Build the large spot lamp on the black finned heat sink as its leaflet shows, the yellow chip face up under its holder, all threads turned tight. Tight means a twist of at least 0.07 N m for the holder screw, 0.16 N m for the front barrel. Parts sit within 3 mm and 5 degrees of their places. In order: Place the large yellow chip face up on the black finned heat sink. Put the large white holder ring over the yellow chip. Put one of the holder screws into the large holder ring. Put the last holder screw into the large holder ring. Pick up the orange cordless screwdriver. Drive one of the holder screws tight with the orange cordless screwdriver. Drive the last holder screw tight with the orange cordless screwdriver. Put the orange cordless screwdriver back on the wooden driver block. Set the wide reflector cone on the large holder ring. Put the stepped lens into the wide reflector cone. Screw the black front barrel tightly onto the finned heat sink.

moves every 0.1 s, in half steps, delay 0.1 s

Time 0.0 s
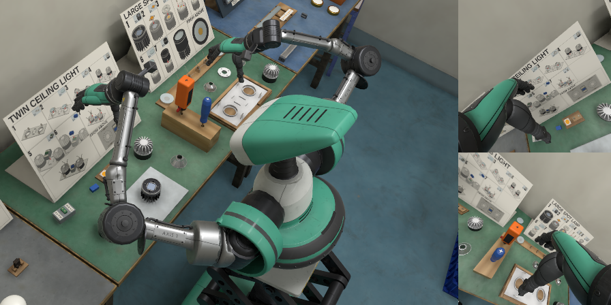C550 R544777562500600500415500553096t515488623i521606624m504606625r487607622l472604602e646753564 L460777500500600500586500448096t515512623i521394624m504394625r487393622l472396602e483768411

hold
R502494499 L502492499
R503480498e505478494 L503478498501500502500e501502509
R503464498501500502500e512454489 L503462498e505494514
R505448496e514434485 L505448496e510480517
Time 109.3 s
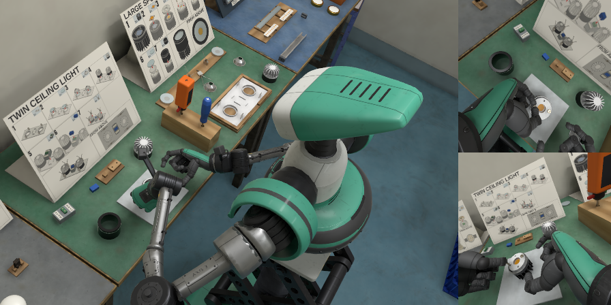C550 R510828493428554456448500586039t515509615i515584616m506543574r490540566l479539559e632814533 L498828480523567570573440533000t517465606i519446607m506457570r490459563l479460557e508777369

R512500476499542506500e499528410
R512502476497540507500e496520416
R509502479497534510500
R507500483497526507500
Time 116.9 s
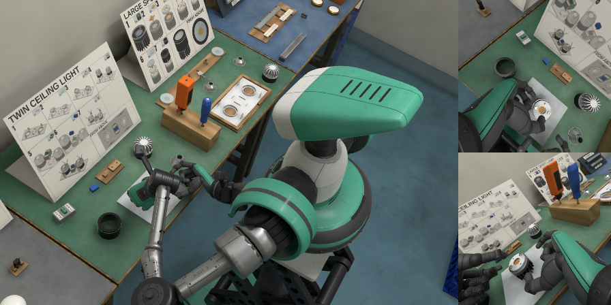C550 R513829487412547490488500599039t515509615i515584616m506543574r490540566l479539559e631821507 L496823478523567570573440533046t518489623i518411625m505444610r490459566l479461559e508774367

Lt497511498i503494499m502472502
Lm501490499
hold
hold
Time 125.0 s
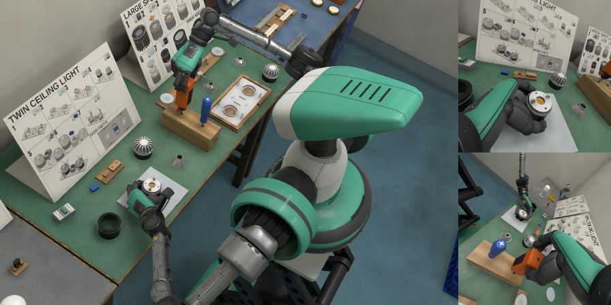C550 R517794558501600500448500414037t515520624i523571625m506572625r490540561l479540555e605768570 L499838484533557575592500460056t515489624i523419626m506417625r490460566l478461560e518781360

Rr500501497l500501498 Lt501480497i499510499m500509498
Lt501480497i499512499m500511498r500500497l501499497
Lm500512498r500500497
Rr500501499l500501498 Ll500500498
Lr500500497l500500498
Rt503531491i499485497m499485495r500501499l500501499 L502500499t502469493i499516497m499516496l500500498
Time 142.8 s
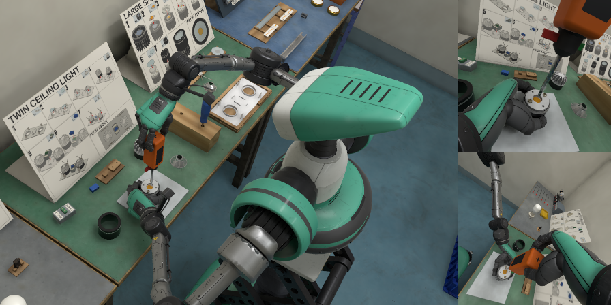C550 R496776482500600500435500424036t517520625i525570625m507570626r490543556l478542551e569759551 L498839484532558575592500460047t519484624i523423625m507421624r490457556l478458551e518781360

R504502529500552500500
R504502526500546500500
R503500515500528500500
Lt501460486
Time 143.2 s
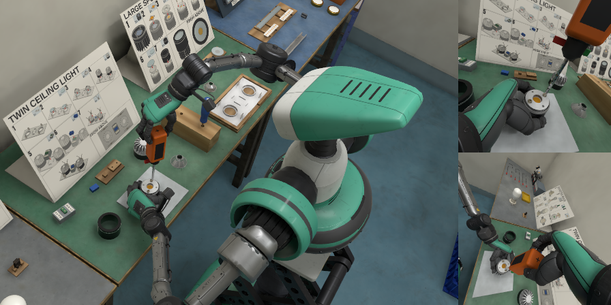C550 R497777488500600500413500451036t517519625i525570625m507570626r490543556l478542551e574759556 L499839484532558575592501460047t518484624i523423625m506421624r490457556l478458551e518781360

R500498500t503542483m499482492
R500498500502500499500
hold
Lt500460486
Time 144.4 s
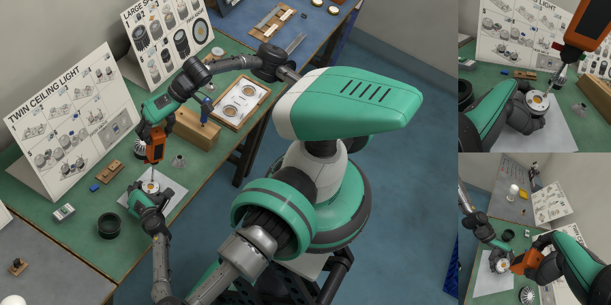C550 R497779489500600500412500452036t517520624i525570625m507570625r490543556l478542551e575759556 L499839484532558575592500460047t515484624i523423625m506421624r490457556l478458551e518781360

Rt503541484m498481492
hold
hold
R498510501
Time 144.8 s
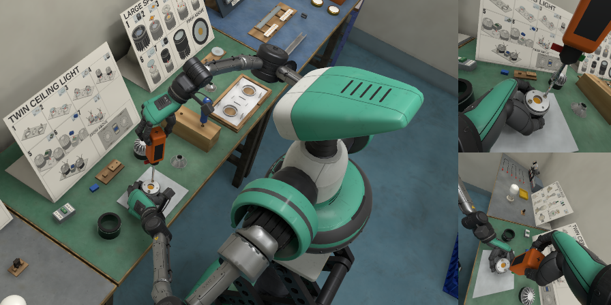C550 R497780489500600500412500452036t515520624i525570625m506571625r490543556l478542551e575760556 L499839484532558575592500460047t514484624i523423625m506421624r490457556l478458551e518781360

hold
hold
hold
hold
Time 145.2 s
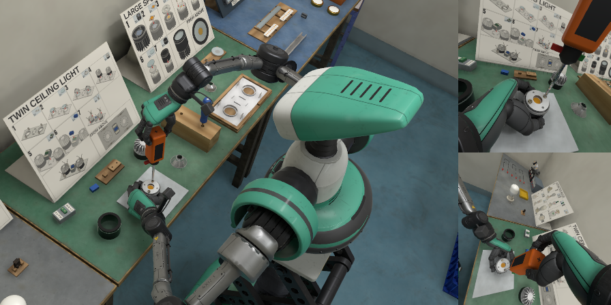C550 R497780489500600500412500452035t513520624i525570625m506571625r490543556l478542551e575760556 L499839484532558575592500460047t514484624i523423625m506421624r490457556l478458551e518781360

Rt509541484m499479492
hold
R498510501t513541484i496482494
hold
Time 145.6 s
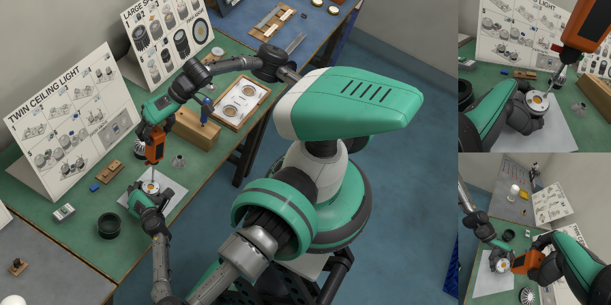C550 R497780489500600500413500451035t508520624i525568624m507572625r490543556l478542551e575760556 L499839484533558575592500460047t513483624i523423625m506421625r490457556l478458551e518781360

Rt517542484i497483495m498478491 Lt506460487i498521495m500519496
hold
Rt522542484m498477491
R500506503500500497500 Li499516496
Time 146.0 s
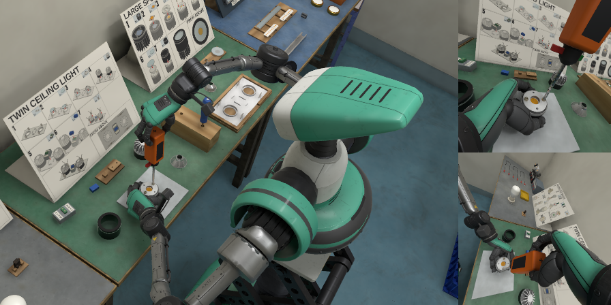C550 R496780488499600500413499450034t504520623i524567624m508572625r490543556l478542551e575761557 L498839483533558574591500459042t516483624i523427625m508424626r490456556l478458551e518780360

R500502503500490497500t524543483
R500500503502480499500e500496500
R500502503502476499500t524543483i496483495
R500502503502476499500
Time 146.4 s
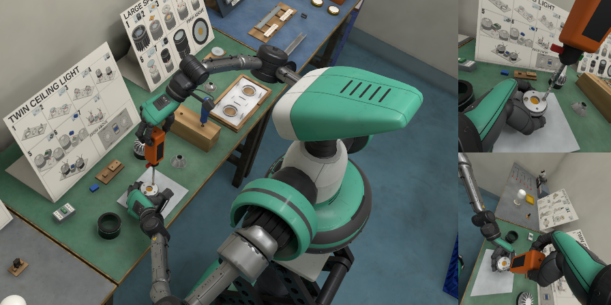C550 R497780489499600499420499440035t509520624i525568625m508572625r490543556l478542551e575761556 L498839483533558574591501459042t517483624i524427625m508424626r490456556l478458551e518780360

R500502503502476499500
R500502503502482499500
R498502501500492500500
hold
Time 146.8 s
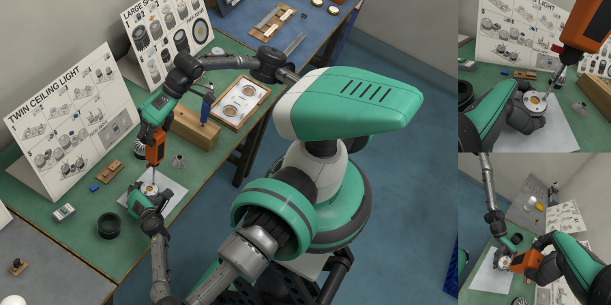C550 R497780489500600500431500427036t516519624i523569625m507570625r490543556l478542551e574761556 L498839483533558574591501459042t517483624i524427625m508424626r490456556l478458551e518780360

R501502502
hold
R500502500502498499500
R498502501502484499500
R498502501502470499500 Li498514497m498516494
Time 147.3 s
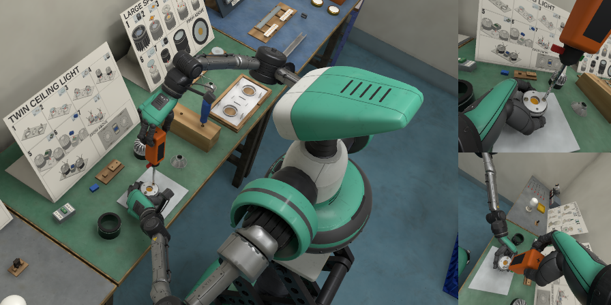C550 R497780489500600499434499425036t517519624i523569625m507570625r490543556l478542551e574761555 L499839483533558574591501459042t517483624i524427625m508424626r490456556l478458551e518780360

R500502503500464500500t511544482m498481492
R501502502500470500500
Rt504543483m499483493
R500500500
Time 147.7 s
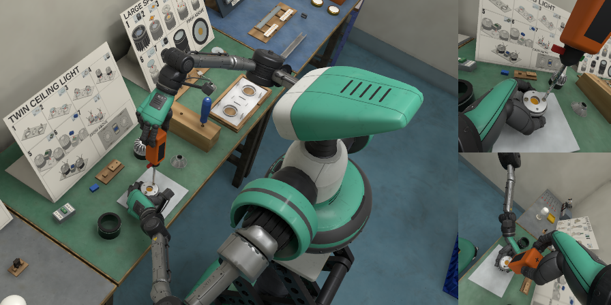C550 R497780489500600499454499411035t525520624i522571625m505568625r490543556l478542551e572762553 L499839483533558575591501459042t517483624i524427625m508424626r490456556l478458551e518781360

Rt501542483i499479493m500484493
hold
R500502500503494500500t500542483
R500500500503482500500
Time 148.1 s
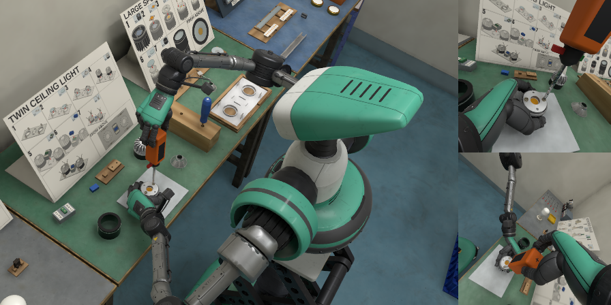C550 R497780489500600499454499411035t523520624i522571625m505568625r490543556l478542551e571762553 L499839484532558575591501460042t517483624i524427625m508424626r490456556l478458551e518781360

R500500500500476500500t499542484i499479494
hold
Rt497542484
Lt499461487m498516494
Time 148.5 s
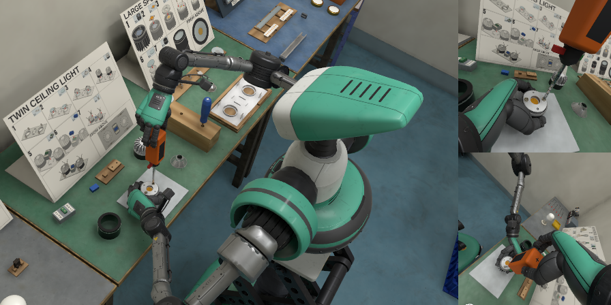C550 R497780489500600499465499406035t523520625i522571625m505568625r490543556l478542551e570762551 L499839484532558575592501460042t518483624i524427625m508424626r490456555l478458551e518781360

Rt496542484
R500498500
R498490501
R498484501
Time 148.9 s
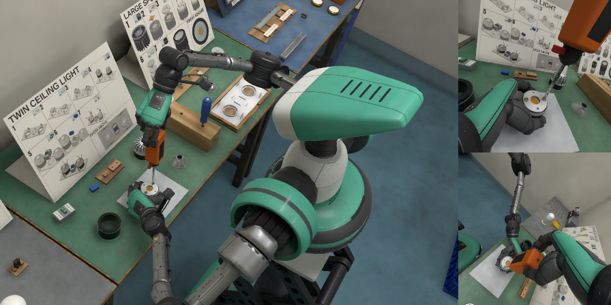C550 R497780489500600499465499406035t519520625i523571625m505570625r490543556l478542551e570762551 L499839484532558575592501460042t518482624i524427625m508424626r490456555l478458551e518781360

R501478502
R502480499
R502486499t501541484m501481492
hold
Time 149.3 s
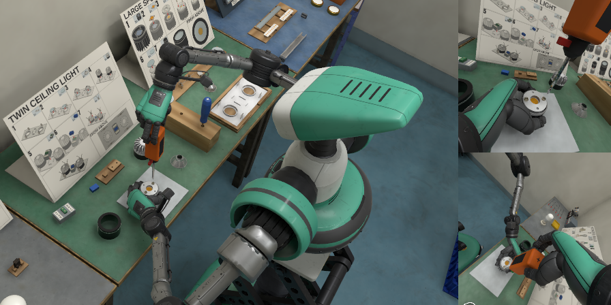C550 R496777489500600500465500406036t517520624i523571625m505570625r490543556l478542551e569761551 L499839484532558575592500460042t518482624i524427625m508424626r490456555l478458551e518781360

hold
hold
Lt498461487
hold
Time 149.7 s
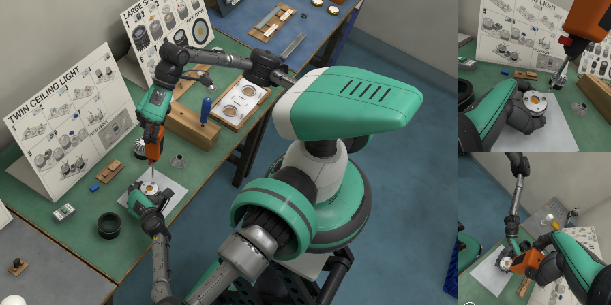C550 R496777489500600500465500406036t514520624i524570625m507571625r490543556l478542551e569760551 L499839484532558575592500460042t518482624i524427625m508424626r490456555l478458551e518781360

hold
R501490502 Lt498477495i499508499m499509497
R503480508e501484504 Lt500498500i500501500m500501500r500500501
R508474524500502500500 Lt500501500i500499500m500499500r500500501
R512472548 Lt500501500i500499500m500499500r500499500
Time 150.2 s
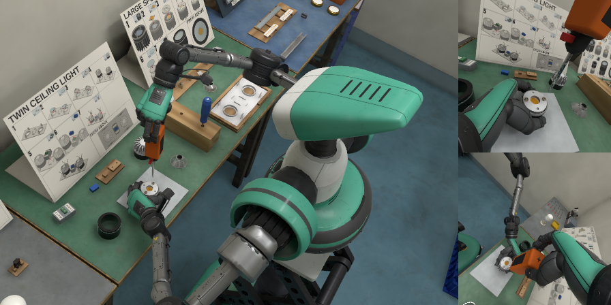C550 R497775489500600499465499406036t514520624i524570625m507571625r490543556l478542551e569759551 L499839484532558575592500460044t518484624i524426625m508423626r490456556l478458551e518781360

R522480575500506500500 Lt500501500i500498500m500498500r500500499
R527486596500508500500 Lt500501500i500498500m500498500
R531492608502508499500 Lt499507499i500492499m499493499r500502503l500501501
R532492610502508499500e558498542 Lt498512499i500487500m499489499r500504505l501502505
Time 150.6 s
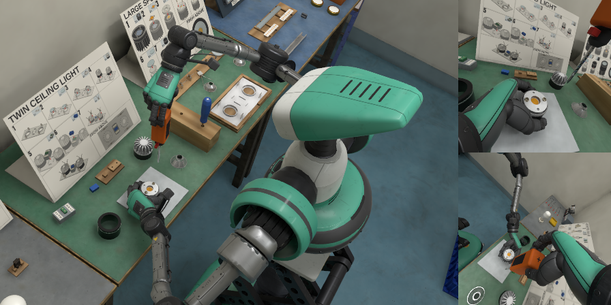C550 R501771503500600499461499408036t514520624i524570625m507571625r490543556l478542551e576759557 L499839484533557575592500460049t518486624i524424625m508421626r490456555l478458551e518781360

R531494608502508499500e558496539 L499494496t498514500i500484500m499486499r500502504l500501504
R531494608500508500500e555496535 L496488488t498509500i500490500m499492499r500503505l501502504
R531494608500508500500e553498529 L491478477t499503501m499496500r500500506l501502503
R531492608500508500500e549496524 L487468468l501501503
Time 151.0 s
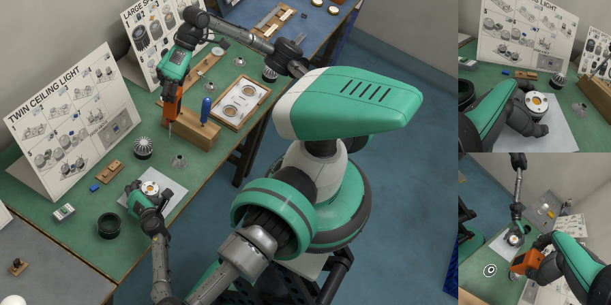C550 R507770526500600500456500410036t514520624i524570625m507571625r490543556l478542551e588759565 L498838483533557575592500460078t516500624i524408625m507407625r490460561l478460555e518780359

R531492608502508499500t505541484i498480494m499479492e544492520 L482458458
R529496605502508499500 L484456455l500500501
R526500590502508499500 L486462461m500501500l500500501
R519508570 L489472471l500500501
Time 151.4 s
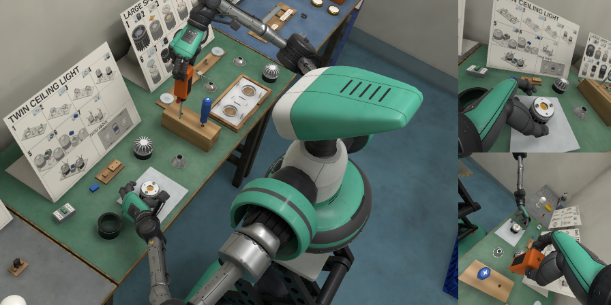C550 R514770548500600500451500413036t514520624i524570625m507571626r490543556l478542551e597758570 L495830475532557575592500461078t515500625i524407625m506406625r490459566l479461558e519770353

R512512543 L494484485
R505512521500502500500
hold
R502502499
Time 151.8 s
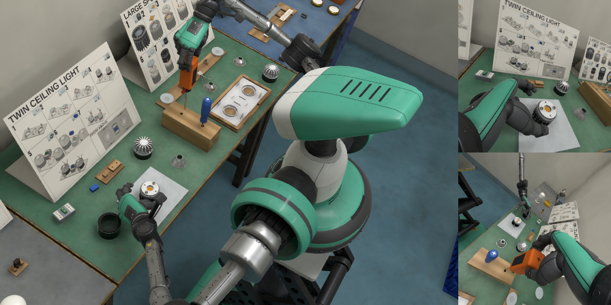C550 R517772558500600500449500414036t514520624i524570625m507571626r490543556l478542551e601758571 L493827471532557575592500461078t515500625i524407625m506407625r490459566l479461559e520764351

Rt506541484
hold
hold
hold
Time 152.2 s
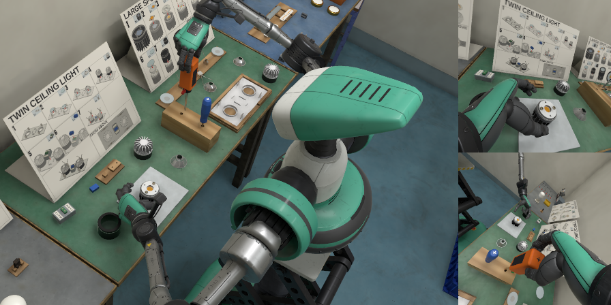C550 R517773558500600500448500414036t515520624i524570625m507571626r490543556l478542551e601759571 L493827471532557575592500460078t515500625i524407625m506407625r490459566l479461559e520765351

hold
hold
hold
R502494499
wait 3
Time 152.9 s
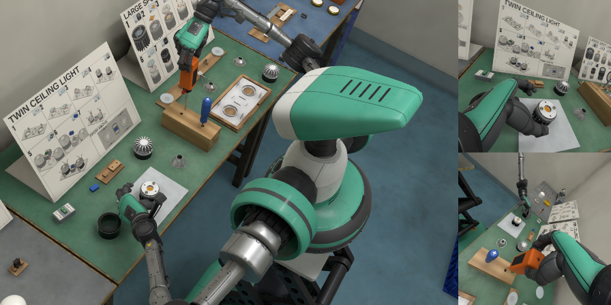C550 R517772558500600500448500414036t515520624i524571625m507571626r490543556l478542551e601758571 L493827471532557575592500460078t515500625i524407625m506407625r490459566l479461559e520765351

R502510499502500506500
R502520499503500510500
R503524500503500508500
R503520500
R502520499t506541484m498479491
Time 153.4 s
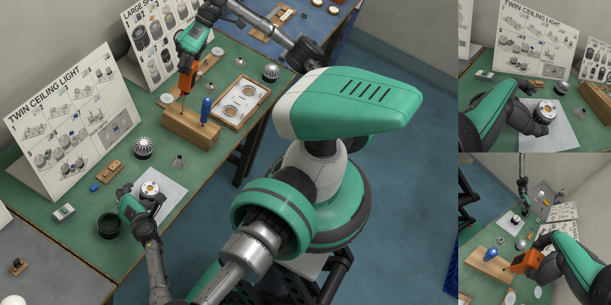C550 R517776558495600501448499414036t515520624i524571625m507571626r490543556l478542551e604761572 L493827471532557575592500460078t515500625i524407625m506407625r490459566l479461559e520765351

R499518498
R499510498
R502504499
hold
